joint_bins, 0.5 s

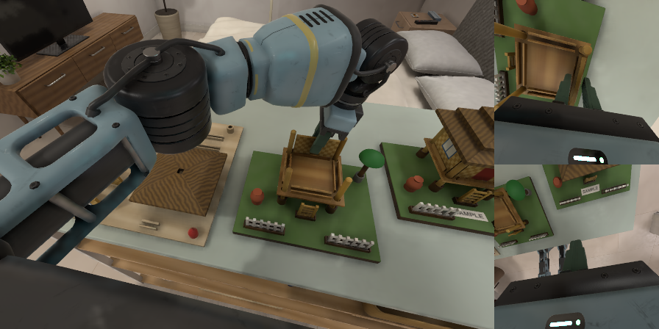R joints 14 130 27 111 128 -83 34, 421 -351 279, 0 -1 -100, -1 -100 1, 0. L joints 123 -13 -95 46 -87 96 -32, 568 -70 108, 0 15 -99, 100 -1 0, 22. Torso joints 384. Base. Head 11 51. Camera 197 15 461, 61 13 -78, 20 -98 0

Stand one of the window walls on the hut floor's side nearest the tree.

128 128 128 128 128 128 128 0 134 128 131 127 131 133 127 51 128 128 128 128 128 128
